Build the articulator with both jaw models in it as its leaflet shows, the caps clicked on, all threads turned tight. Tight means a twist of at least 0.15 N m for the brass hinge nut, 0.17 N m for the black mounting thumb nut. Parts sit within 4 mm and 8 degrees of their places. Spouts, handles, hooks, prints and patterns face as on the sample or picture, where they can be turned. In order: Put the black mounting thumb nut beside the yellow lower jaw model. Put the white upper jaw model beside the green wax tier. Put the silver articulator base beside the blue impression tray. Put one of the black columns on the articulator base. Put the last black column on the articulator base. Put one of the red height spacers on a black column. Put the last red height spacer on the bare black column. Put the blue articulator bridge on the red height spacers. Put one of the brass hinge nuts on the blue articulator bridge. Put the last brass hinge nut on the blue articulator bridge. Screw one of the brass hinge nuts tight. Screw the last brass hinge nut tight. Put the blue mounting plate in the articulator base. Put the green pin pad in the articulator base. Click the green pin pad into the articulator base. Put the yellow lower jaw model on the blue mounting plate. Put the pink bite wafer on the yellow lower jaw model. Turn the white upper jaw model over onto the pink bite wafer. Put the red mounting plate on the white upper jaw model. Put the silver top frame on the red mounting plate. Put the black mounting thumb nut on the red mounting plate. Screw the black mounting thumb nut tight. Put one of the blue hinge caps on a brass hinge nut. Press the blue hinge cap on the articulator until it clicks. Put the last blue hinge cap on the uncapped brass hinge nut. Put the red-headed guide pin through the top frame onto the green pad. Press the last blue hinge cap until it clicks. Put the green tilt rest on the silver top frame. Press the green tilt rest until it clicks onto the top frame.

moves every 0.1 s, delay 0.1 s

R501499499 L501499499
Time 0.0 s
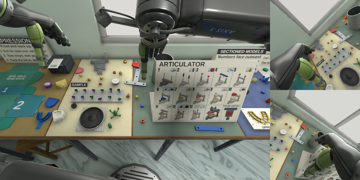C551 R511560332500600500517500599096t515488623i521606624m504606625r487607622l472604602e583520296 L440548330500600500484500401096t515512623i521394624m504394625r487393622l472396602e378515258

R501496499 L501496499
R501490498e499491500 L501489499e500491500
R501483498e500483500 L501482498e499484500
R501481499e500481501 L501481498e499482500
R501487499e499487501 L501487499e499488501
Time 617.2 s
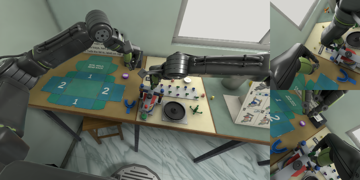C551 R522602347498600502477497597002t515534624i516557626m507545563r490543556l478542551e598536293 L497582353500600499428500431000t515459624i518448625m507456568r490459561l478460555e411559313

R500500499t500502499i500497499 L500491499
Rt500499500i500501500 L500487499
Rt500497500i499504500 L500485499
Rt500496500i499505500 L501486499
L501489499
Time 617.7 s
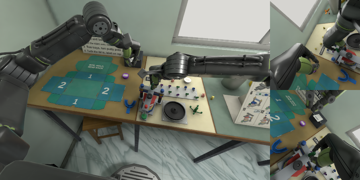C551 R522602347498600502477497597007t515531624i515560626m507545563r490543556l478542551e598536293 L497576353500600499428500431000t515459624i518448625m507456568r490459561l478460555e412556314

Rt500499500i499504500m500500502r500498502l500499502 L501493499
Rt500502500i500502500m500500504r500499504l500499503
Rt500502500m500497506r500497505l501498506 L500499498
Rm500499507r500499506l501499503
Rm500500502r500500502
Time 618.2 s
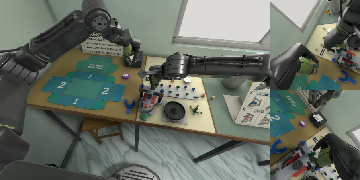C551 R522602347498600502477497597007t515531624i515564626m507542569r490540561l478540556e598536293 L497575353500600499428500431000t515459624i518448625m507456568r490459561l478460555e412555314

Rt514505500i500507501m500497506r500500501l500500502
Rt538522492i500539497m498508534r500496513l501497506
Rt549540477i504563484m495552556r497517547l498504530
Rt537553462i508563476m495600535r492567555l489538547
Rt505556456i509539478m500598503r493601525l485575530
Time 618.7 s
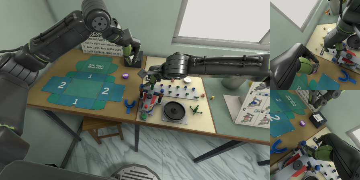C551 R522602347498600502477497597017t560557612i517612620m503566619r489542593l476537574e598536293 L497575353500600499428500431000t515459624i518448625m507456568r490459561l478460555e412555314

Rt490539468i508517487m502559481r493584495l486575504
Rt488518486i505508492r499542482l487545486
Rt492504499i503506494m501509491r500512491l496516489
Rt497501501m500507493r501508492l497507494
R499499499503499500500l498505495
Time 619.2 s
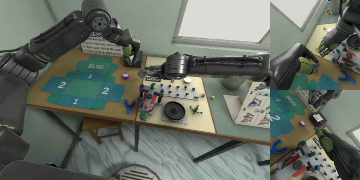C551 R522602347498600502477497597028t556603575i527642598m504650606r482640603l462618590e598536293 L497575353500600499428500431000t515459624i518448625m507456568r490459561l478460555e412555314

R497500501506497501500m500502498
R494501503509495503500
R492502504512493505500l500501499
R491502504514492506500
R491503505516491506500e508521496
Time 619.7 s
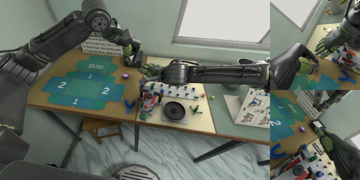C551 R519603350492598518469481593029t556604574i527643597m504654602r482645597l460623585e600540292 L497575353500600499428500431000t515459624i518448625m507456568r490459561l478460555e412555314

R491504505516491505500
R491505505515492505500
R493508504512494504500
R496511502508496503500
R497511501505497502500
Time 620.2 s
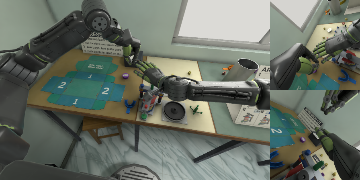C551 R514607353480590540460456580029t556604574i527643597m504654602r482645597l460623585e604554290 L497575353500600499428500431000t515459624i518448625m507456568r490459561l478460555e412555314

R499509500
hold
R500500499
hold
hold
R500504499 Lt500498498
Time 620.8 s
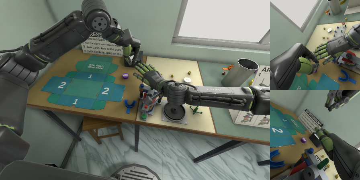C551 R513610354478588542459453578029t556604574i527643597m504654602r482645597l460623585e604559289 L497575353500600499428500431000t515459624i518448625m507456568r490459561l478460555e412555314

R500509499
R500514499
R500516499e497510500 Lt500497499
R500514499
R500510499 Lt500504501i499498501m499500506r500501505l500501504
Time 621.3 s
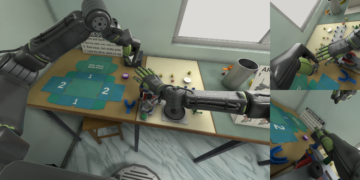C551 R513617354478588542458453578029t556604574i527643597m504654602r482645597l460623585e603563289 L497575353500600499428500431000t514460623i518448625m507456568r490459561l478460555e412555314

R500507499 Lt500503501
R501504500
hold
Lt500499500i500501499
Lt501498500i500502499
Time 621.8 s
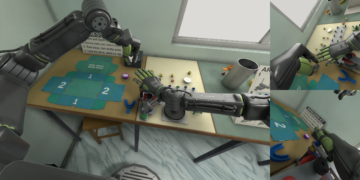C551 R513620354478588542458453578029t556604574i527643597m504654602r482645597l460623585e603566289 L497575353500600499428500431000t514462624i517447626m506457574r490460566l478461559e412555314

Lt501497499i501507498
Lt502486494i503518493m501500497r500499498l501500498
R501502498 Lt503476488i505528485r500500497
R501504498 Li506525486m500500497l501499497
R502505499 Lt503486494i504515493m500500497r500500497l501499497
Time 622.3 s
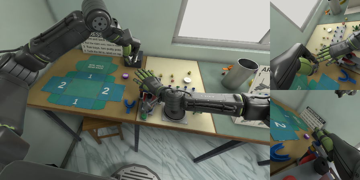C551 R513620354478588542458453578029t556604574i527643597m504654602r482645597l460623585e603566289 L497575353500600499428500431000t513460623i517452624m507456572r490460564l479461557e412555314

R502506499 Lt503496498i502505498m500500497r500500497
Lt502503500i501499500m500500497r500500497l500500498
R502506498 Li501498500m500500497r500500497l500500498
Lm500500497r499499498l500499498
Lt501496498i501505498m500500499r499498499l500499500
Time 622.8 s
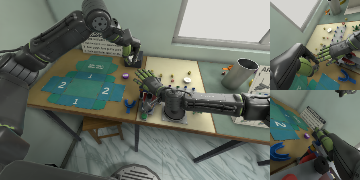C551 R514620354479588542458453578029t556604574i527643597m504654602r482645597l460623585e603566289 L497575354500600499428500431000t514463622i518450625m506456567r491460559l479460554e413555314

R501506499 Lt502484494i503516493
R501507499 Lt504475488i505526485m500499500l500500499
R502509499 Lt503483492i505517491m500500497r500499497l500499498
R502511499 Lt503492497i503508497m500500497
R502512499 Lt503502501i502499501m500500497l500499498
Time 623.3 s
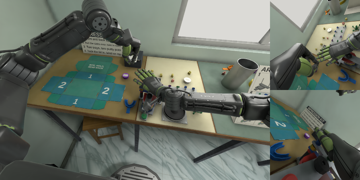C551 R514620355479588542458453578029t556604574i527643597m504654602r482645597l460623585e603566289 L497575354500600500428500431000t512460621i517452624m506456564r490458557l478458552e413555315

Lt502504501i501496502m500499498r500499498
Lm500499501r500500501l500501501
Li499499500m500500503r500500502l501501502
Lt502490497i502511495m500501504r500501504l501501503
R502512498 Lt503478491i504523488r500500502
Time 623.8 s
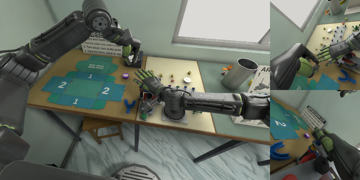C551 R514620355480589542457454578029t556604574i527643597m504654602r482645597l460623585e602566290 L497575354500600499428500431000t514463622i519450625m506456565r490458558l478459552e413555315

R503513498 Lt504474488i504525485m500500499r500500499l500500499
R503515498 Lt503484493i501516491m500500497
R503517498 Lt504494498i503507497r500499497
R503518498 Lt504504501i502498501m500500497l500499498
Lt503506502i501496502m500499498
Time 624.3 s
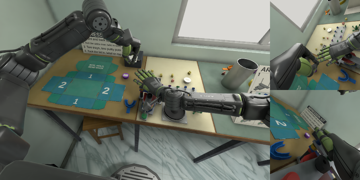C550 R514621355480589542457454578029t556604574i527643597m504654602r482645597l460623585e603566290 L497575354500600500428500431000t511458620i520453624m506456564r490458557l478459552e413555315

Lt502505501m500499501r500500501l501500501
Lm500500503r500501502l501501502
Lt502490497i501511495m500501505r500501503l501501503
R503515499 Lt503478492i504523488m500500502
R502503499 Lt504474489i504526485m500500499r499500499l500500499
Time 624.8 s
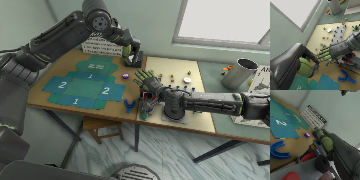C550 R514621355481589541457455578029t556604574i527643597m504654602r482645597l460623585e602566290 L497575354500600500428500431000t513460621i520453624m506456566r490458559l479459553e413555315

R502490499e505498497 Lt504481492i503520489m500500497
R506477498e510490495 Lt505495497i503505497m500501500r500500499l501500500
R513469494e516483491 Lt504522503i500475505m500501506r500500502l500500503
R523467490e524478484 Lt502539503i499457504m500499508r500502507l500501504
R533467488e529475477 Lt501539503i499460503m500499507
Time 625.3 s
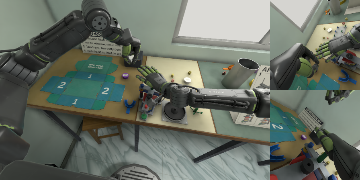C551 R518611352479588542458453578029t556604574i527643597m504654602r482645597l460623585e606560287 L497575353500600499428500431001t513466622i519443626m506457568r490458559l479459554e412555313

R539467487e531473471 Li497474498m500500505r500500504l501502503
R540468486e531472467 Lt501509500i498491498r500500502l501501503
R540469486e528472463 Lt501501500i498497499r500500502
R540468487e525472461 Li499500499
R539470487 Li500501499l500500501
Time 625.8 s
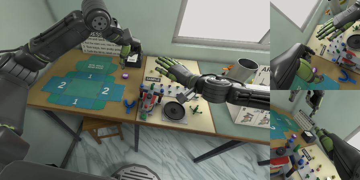C551 R539594346478588542459452578029t556604574i527643597m504654602r482645597l460623585e622545271 L496575353500600499428500431051t514498624i516408626m506457574r490460566l479461559e412555314

R535472487 Lt501499500
R526479490 Li500501500
R517486494
R508493498
Lt500499501i499501500
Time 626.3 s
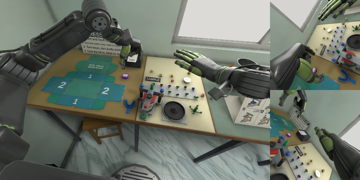C551 R554583342478588542459452578029t556604574i527643597m504654602r482645597l460623585e631535253 L496575354500600499428500431049t515497624i516410626m506457574r490460566l478461559e412555314

hold
hold
R499499498 Lt500499500
hold
hold
